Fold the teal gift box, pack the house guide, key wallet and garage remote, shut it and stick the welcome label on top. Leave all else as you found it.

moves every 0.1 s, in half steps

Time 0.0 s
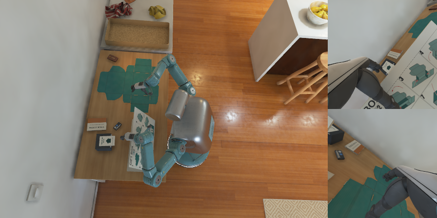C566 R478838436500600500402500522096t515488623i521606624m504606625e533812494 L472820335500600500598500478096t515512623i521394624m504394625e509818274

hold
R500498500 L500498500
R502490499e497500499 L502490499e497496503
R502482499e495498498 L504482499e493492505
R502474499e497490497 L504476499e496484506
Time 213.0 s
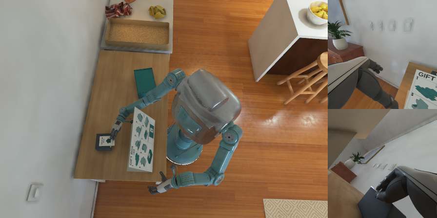C566 R432865349469553421481415451001t515536624i521552626m504554626e506827421 L513804270454580539562497578093t515507624i521399626m504399625e605814279

Rt500504500m500499500
Rt500503499i500494498m500498499
Rt501510496i499490496m500495497
Rt502517493i498486494m501492496
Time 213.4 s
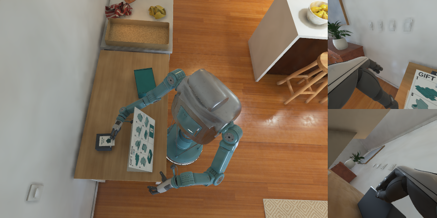C566 R432865349469553421481415451000t515538624i522550625m504553626e506827421 L513804270454580539562497578093t515507624i521399626m504399625e605814279

Rt502518493i498486494
Ri499487495
Rm500492496
hold
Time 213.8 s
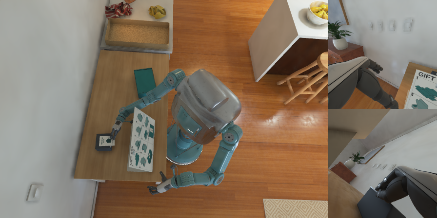C566 R432865349469553421481415451000t516539624i525547625m505553626e506827421 L513804270454580539562497578093t515507624i521399626m504399625e605814279

Ri495491496
R502502501
R502498501e501498510
R501488503t504518493
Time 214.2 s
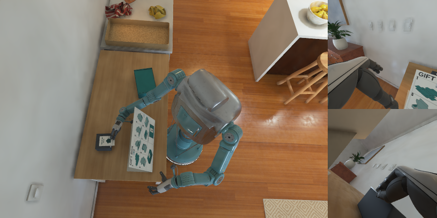C566 R432865348469553421480415451000t514539624i520547625m504552625e506827422 L513804270454580539562497578093t515507624i521399626m504399625e605814279

R502474504
R505462503
R509452504
R508442503
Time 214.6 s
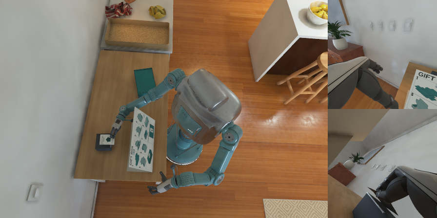C566 R433857349469553421480415450000t514539624i520547625m504552625e510828428 L513804270454580539562497578093t515507624i521399626m504399625e605814279

R506438506
R506436513e505494548
R502432523e498488556
R500430529e495484556
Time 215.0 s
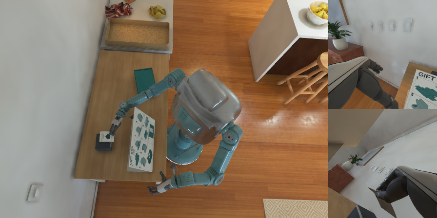C566 R434844352469554422480416450000t514539624i520547625m504552625e511827438 L513804270454580539562497578093t515507624i521399626m504399625e605814279

R499440528e494484546
R499458521t506518492e496486533
R499478509
hold
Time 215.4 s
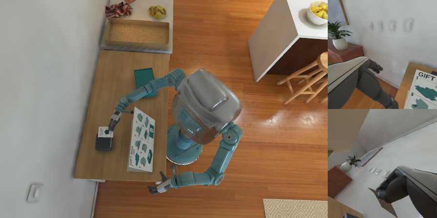C566 R434834356469553421480415450000t514539624i520547624m504551625e510824446 L513804270454580539562497578093t515507624i521399626m504399625e605813279

R500500500
hold
B499499499
B497495495
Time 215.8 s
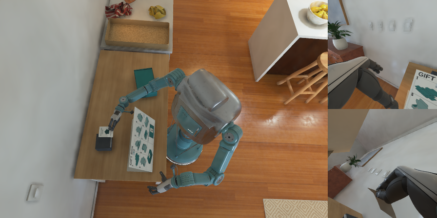C566 R434834357469553421480415450000t514538623i520547624m504551625e510824446 L513804270454580539562497578093t515507624i521399626m504399625e605814279

B494487487
B489478477
B484470468
B480462460
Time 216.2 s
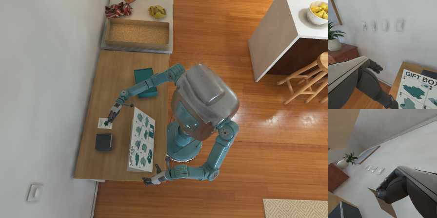C566 R430834376464553424477415452000t514538623i520547624m504551625e512824461 L503804285457580542567497574093t515507624i521399626m504399625e596814288

B477456453
B473451448
B470447443
B469444440
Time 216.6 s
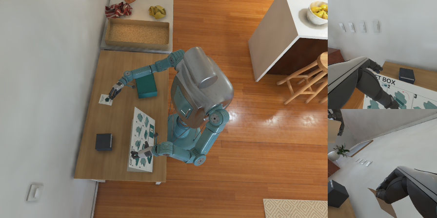C566 R427834426452553430470415456000t514538623i520547624m504551625e521824496 L484805324464580549578497562093t515507624i521399626m504399625e576813312

B468442438
B468442438
B469444439
B470447442
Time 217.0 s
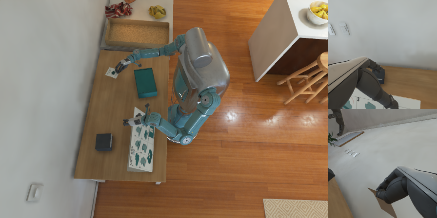C566 R433834485440553441462415463000t514538623i520547624m504551625e539824536 L470804374474580554589497546093t515507624i521399626m504399625e558813345

B472450447
B475455452
B479462459
B484469466
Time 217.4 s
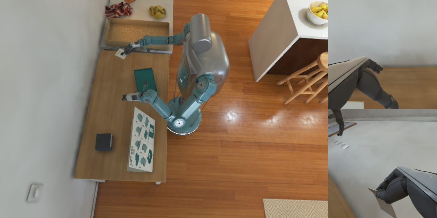C566 R446834531431553450457415469000t514538623i520547624m504551625e559824565 L466804415483580557595497532093t515507624i521399626m504399625e549813373

B488476475
Rt506519493i500492497 B493485484
B497494493
hold
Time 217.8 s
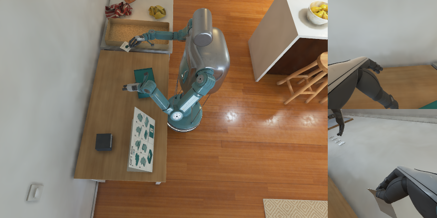C566 R453834546429553454455415471000t515539624i521548625m504551625e566824574 L466804430486580558596497527093t515507624i521399626m504399625e546813383

hold
hold
hold
hold
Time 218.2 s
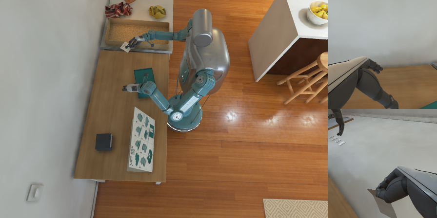C566 R452834545429553454455415471000t515539624i521548625m504551625e566824574 L466804429486580558596497527093t515507624i521399626m504399625e546814383

hold
R513502479496490500500 L502512508494512502500t501498500i500501500m500502500
R528504457492480498500 L507528520488528507500t501493500i500507500m500508500
R545508432490470497500 L512546531481544511500t500489500i501511500m500512500
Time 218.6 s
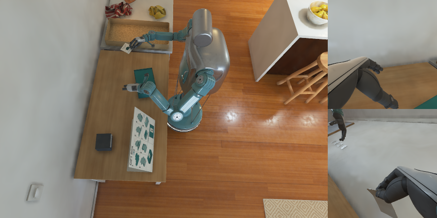C566 R455835541432552448457415471000t515539624i521548625m504551625e567825573 L467807431490582556598500518086t515504625i521402626m504402625e547814382

R560510413486460497500 L516556537477556515500t500489500i501509499m500512500
R569512404484456495500e504506492 L518562543473562515500t500489500i500509499m500512500
R571512402484454495500e499504490 L518564545473564515500t500489500i500511500m500512500
R571516404484454497500e493508482 L518564545473564515500t500490500i500512500m500512500
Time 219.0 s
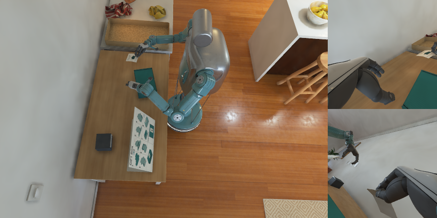C566 R470837520454547425464413468000t515539624i521548625m504551625e568826571 L471821440502591541596510473057t515490625i521416625m504418625e548814381

R571522406482452497500 L518566543473562515500t500490500i500512500m500510500
R569532406482450495500 L518564545473562515500t500491500i500505500m500505500
R565536411484452495500 L520564545473564515500t500497500i500505500m500503500
R552530427488460497500 L520564545473564515500t500497500
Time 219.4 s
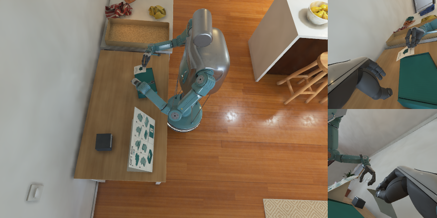C566 R486842500484537408473409468000t515539624i521548625m504551625e564829563 L475835448505598519571510431037t515479625i521427625m504428625e545813383

R535522448490472499500 L520562543475560515500t500496499i500504499m500503499
R519512473494484498500 L518550535479550513500t500498500i500501500m500501500
L513536525484536509500
L507518514492518504500
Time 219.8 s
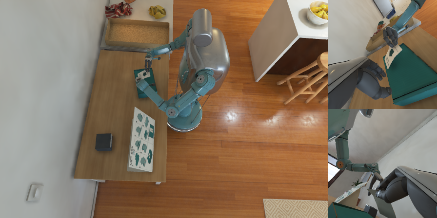C566 R492845492498532405476408469000t515539624i521548625m504551625e560830558 L479846455500600502540502409033t515477625i521429625m504429625e541812388

R500500500502500500500
L500500500500500500500
hold
L500500500
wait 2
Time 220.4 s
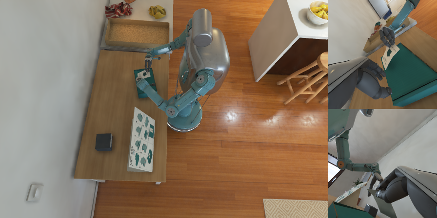C566 R492845492498533406476408469000t515539624i521548625m504551625e560830559 L479847456499600501538502408033t515477625i521429625m504429625e541812388

R498500498
hold
hold
hold
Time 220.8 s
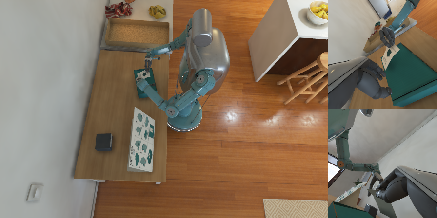C566 R492845492498533406476408469000t515539624i521548625m504551625e560830559 L479847456500600501538502408033t515477625i521429625m504429625e541812388

R502518498498502500500 L493508522
R502536496496504498500 L488514547
R500536496 L485516559
R498524498t506519492 L485516557
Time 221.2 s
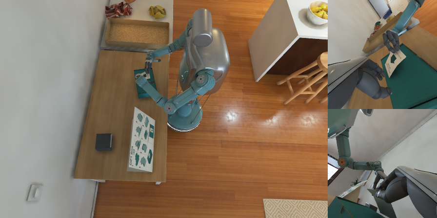C566 R492851492496531405475408471000t515539624i521548625m504551625e559831555 L476850465500600501538501408033t515477625i521429625m504429625e538812395

R500516500 L489518551
R500514500 L494522546
R502514500504498508500e490496505 L494524546
R504514500511498513500 L494524546
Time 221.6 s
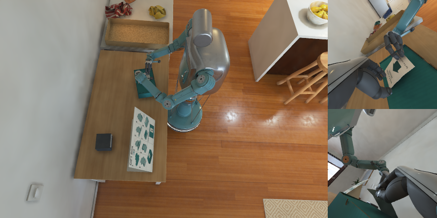C566 R492854491496533406478408469000t516539624i521548625m504551625e557830555 L475854475500600501538501408033t515477625i521429625m504429625e535813404

R504516502515498515500 L496528548
R506516502515498513500 L500530544
R502510500 L503532528
R500504500504500502500 L501528510
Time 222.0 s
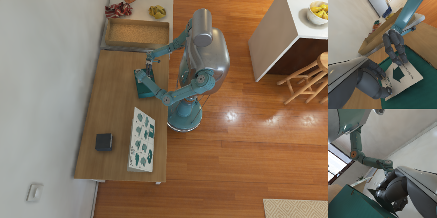C566 R493857492494540409485409461000t516539624i521548625m504551625e557830556 L475861483500600501538501408033t515477625i521429625m504429625e535814412

L500526500
R500500500500500500500t504514494i499493497m500496497 L500520500
Rt501505498i500498499m500499499 L502520498
Rt500499500i500501500m500501500 Lm500499500
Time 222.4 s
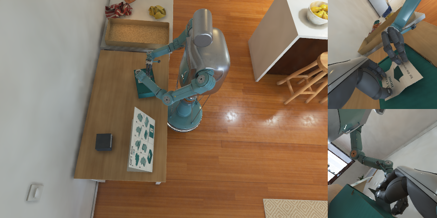C566 R493857492494540409486409461000t515538624i521548625m504551624e557830556 L474862483499600501538502408034t515479625i521429625m504430625e535814412

Ri500502501m500502501
Rt501499500i500503501m500503501 Lm499499500
Rt501499499i500504501m500503500 Lt499498499
Rt501495500i500509501m500507500
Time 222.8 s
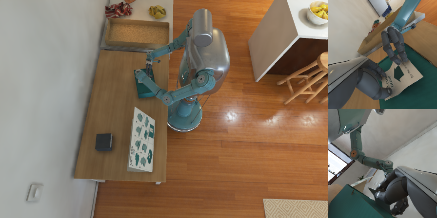C566 R493857492494540409486409461001t516535624i521549625m504554625e557830556 L474862483499600501538501408034t515479624i521429625m504429625e535814413

Rt500490500i501517500m500509500 Lm500499501
Rt499490501i500515500
Rt499491501i500509499 Lt500497500i500502500m500500501
Ri500502499 Lt500493499i500504499m500501500
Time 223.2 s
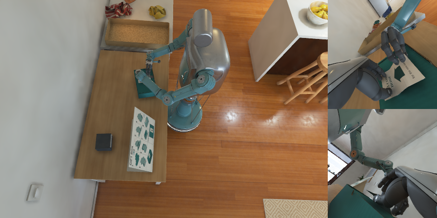C566 R493857491494540409486409461023t516525625i521564626m504562625e557830556 L474862483499600502538502408034t515479624i521430625m504430625e535814412

Rt499497500m500501500 Lt500491499i500506499m500502500
Ri500499500 Li500504499
hold
Rt498500499 Lt500494499i500499500
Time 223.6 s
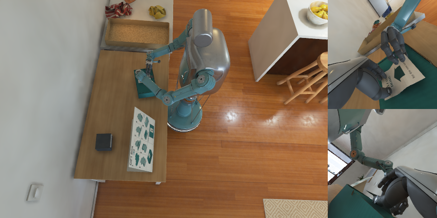C566 R493857491494540409486409461024t516524624i521563626m504563625e557830556 L474862483499600501538502408029t515477624i521435624m504430625e535814412

R498500504t499503500i500502500m500502500 Lt500497500i500497501m500501500
R504500508t500505500 Lt500498500i500497501
R511500511 Lt500499500i500497500m500499500
R517498519 Li500498500
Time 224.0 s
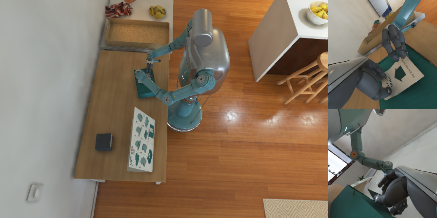C566 R494857494494540409485409461022t515528624i521565625m504565625e558830557 L474862483499600501538501408030t515476623i521432625m504430625e535814412

R521496527
R526492535502500502500 Lt500499500
R526484545506500504500t500497500i500503500m500503500 Lt500497500i500501500m500500501
R523464555518500507500t500491500i500509500m500509500
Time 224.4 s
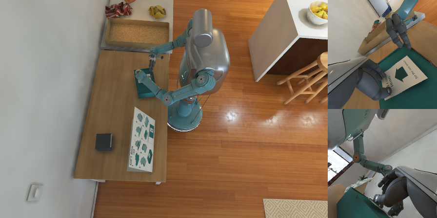C566 R500854502493544411487411457025t515527624i521567625m504567625e565829564 L474862483499600501538501408031t515477623i521431625m504430625e535814413

R517446563535498512500t500488500i500512500m500512500e539456594
R511428567553498515500t500491500
R508418568563498517500 Lt500498500i500499500
R505428552555498517500
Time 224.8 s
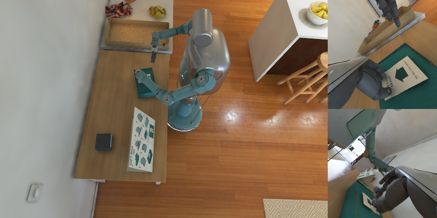C566 R502840517486575435497434425046t515517624i521577625m504577625e572815587 L474862483499600501538502408031t515477624i521432625m504431625e535814413

R502448536541498512500 Lt500499500
R499472520522498507500
hold
hold
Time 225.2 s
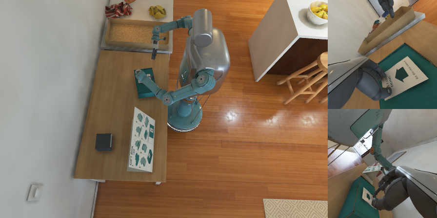C566 R503835521483582446501445416046t515516624i521578625m504577625e571805596 L474862483499600501538502408031t516477623i521431625m504431625e535814413

hold
R498500500
Lt500498500
hold
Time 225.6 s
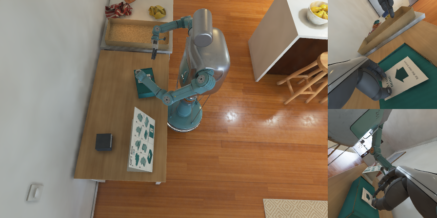C566 R503835521483582446501445417046t515516624i521578625m504577625e571805596 L474862483499600501538502408031t516477623i521431625m504431625e535814413

hold
R496502500 L502498498
L508482498
L534478506
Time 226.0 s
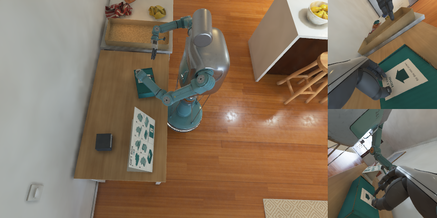C566 R502835521483582446500445417046t515516624i521578625m504577625e571805596 L476860483499600501538501408030t516475623i521431625m504430625e535814412

L559488513t500502501i500498501m500499500
L549506510
L524520505
L506528502
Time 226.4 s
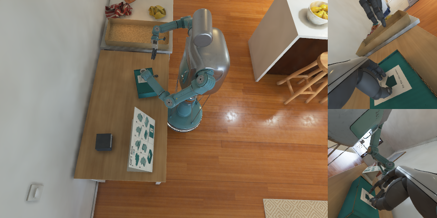C566 R502835521483582446501445417046t515516624i521578625m504577625e571805596 L484862485499600501538501408033t515477624i521429626m504429625e540818409

R500500500 L500522500
L500498498
L506482500t499499500
L532476508
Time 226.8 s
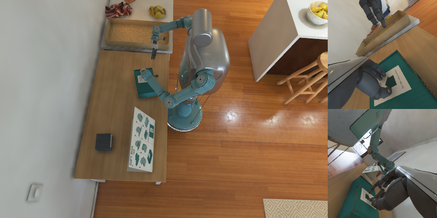C566 R502835521483582446500445417046t515516624i521578625m504577625e571805596 L485860485499600501538501408033t515477624i521429626m504429625e540818409

L561486513
L553506511
L524522505
L504528502
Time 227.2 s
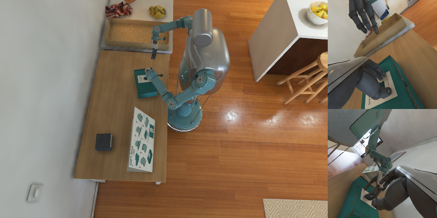C566 R502835521483582446501445417046t515516624i521578625m504577625e571805596 L494862487499600501538501408033t515477624i521429626m504429625e545821407

L500526500
L502516500
L502516498t500499500
Lt501499500
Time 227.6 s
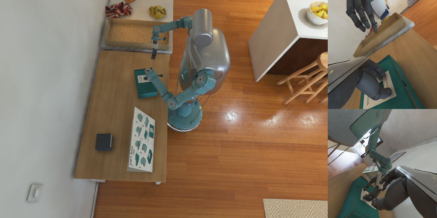C566 R502835521483582446501445417046t515516624i521578625m504577625e571805596 L494863487499600501538501408034t514478624i521429626m504429625e545821408

hold
L502512496
L502492494m501499500
L505468484500496500500t501502500i500497499m501496500
L512442457502486502500t501509500i500491499m500491500
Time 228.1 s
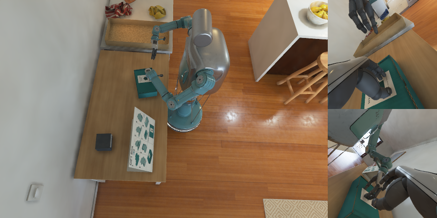C566 R502835521483582446501445417046t515516624i521578625m504577625e571805596 L494860486500600501539501408034t515478624i521428625m505428625e545821406

L522432427504478502500t500514500i500486500m500487500
L529434402506470504500t500517500i500484500m500484500
L532442390504466504500t500514500i500487500m500487500
L534446386504466502500
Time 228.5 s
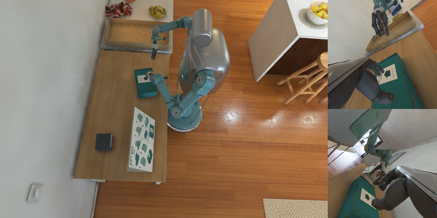C566 R502835521483582445501445417046t515516624i521578625m504577625e571805596 L500846467496600504557506418070t515495624i521410625m504410625e554822389

L532446388504466502500
L527456408504472502500
L521470437502480500500
L510484467
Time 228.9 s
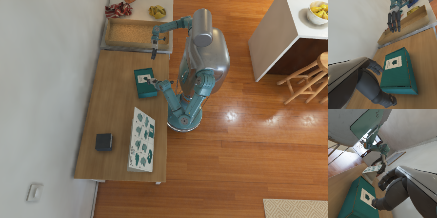C566 R502835521483582445501445417046t515516624i521578625m504577625e571805596 L506837448494600507572509432077t515499624i521407625m504408625e566819374

hold
hold
hold
hold
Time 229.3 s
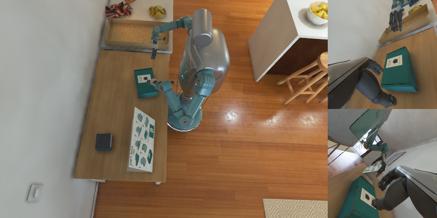C566 R502835521483582446501445417046t515516624i521578625m504577625e571805596 L506836446494600506573509432077t515499624i521407625m504407625e566818373

hold
hold
hold
hold
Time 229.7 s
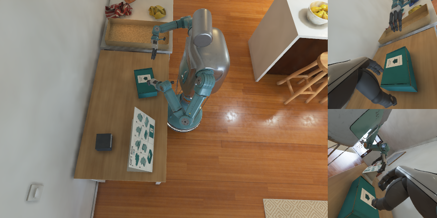C566 R502835521483582446501445417046t515516624i521578625m504577625e571805596 L506836446494600506573508432077t515499624i521407625m504407625e566818373

hold
hold
hold
hold
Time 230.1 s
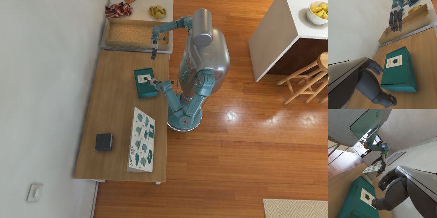C566 R502835521483582446501445417046t515516624i521578625m504577625e571805596 L506836446494600506573508432077t515499624i521407625m504407625e566818373

done
